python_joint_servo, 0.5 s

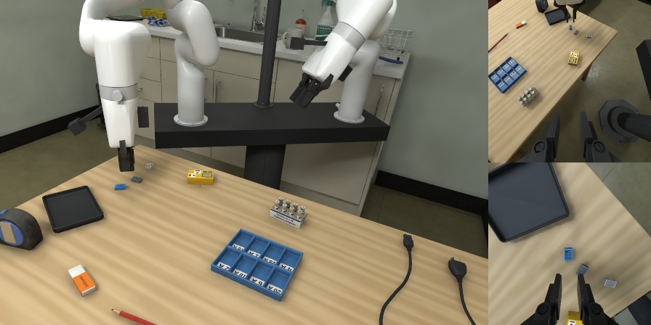R joints -63 23 43 117 -20 48 81, 531 -524 840, -1 1 -100, -100 -1 1, 22. L joints 35 17 3 102 35 43 -76, 523 -109 987, 6 -55 -83, -100 0 -6, 28. Camera 1259 -451 1225, -85 24 -48, 23 97 8
right.servo_j([-1.095, 0.399, 0.750, 2.036, -0.355, 0.846, 1.414])
right.gripper.move(0.022)
left.servo_j([0.608, 0.295, 0.052, 1.773, 0.616, 0.745, -1.323])
left.gripper.move(0.028)

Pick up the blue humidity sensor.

right.servo_j([-1.081, 0.416, 0.737, 2.025, -0.370, 0.840, 1.427])
left.servo_j([0.533, 0.393, 0.120, 1.755, 1.093, 0.637, -1.031])
